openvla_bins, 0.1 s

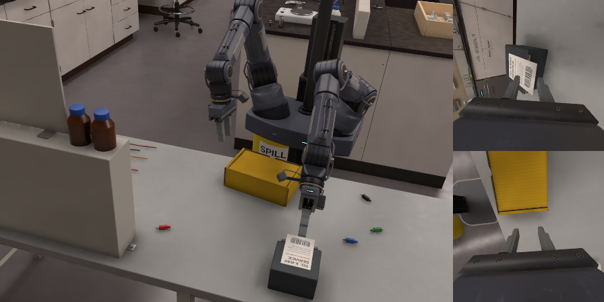R -6 -54 1472, 8 90 44, -45 43 -78, 40. L 207 225 1180, -23 93 -29, 13 32 94, 36. Base. Camera 893, 5 -85 -53

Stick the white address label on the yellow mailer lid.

128 128 128 128 128 128 92 128 128 128 128 128 128 84 128 128 128
